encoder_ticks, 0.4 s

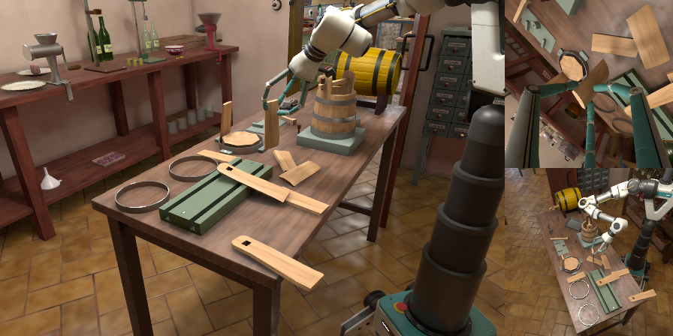R joints 35 65 -61 144 30 -115 5, 423 -373 196, 31 -48 -82, 55 79 -26, 40, tips 0 -30 199, 15 9 197, -25 19 200. Torso joints 456. Base. Camera 767 610 517, -24 -86 -45, -96 27 0
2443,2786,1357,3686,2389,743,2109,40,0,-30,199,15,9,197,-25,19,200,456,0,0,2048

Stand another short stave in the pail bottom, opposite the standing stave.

2150,2761,1652,3693,2274,780,1917,25,0,-22,198,14,9,196,-14,7,196,456,0,0,2048
